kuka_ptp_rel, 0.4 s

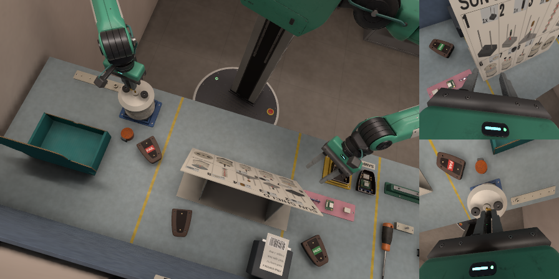R joints 59 49 -61 107 -108 100 41, 555 -261 199, -1 1 -100, 18 -98 -1, 12. L joints 16 95 -40 131 -123 38 36, 465 398 202, 54 -19 -82, -32 -95 1, 50. Torso joints 777. Base. Camera 849 134 1030, -32 -9 -94, -54 84 11

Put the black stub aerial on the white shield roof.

R: PTP_REL {A1 -0.01, A2 -0.29, A3 -0.23, A4 0.73, A5 -0.09, A6 0.23, A7 0.00}
R: GRIP(0.0)
L: PTP_REL {A1 -0.01, A2 0.04, A3 -0.02, A4 0.00, A5 0.00, A6 -0.05, A7 0.01}
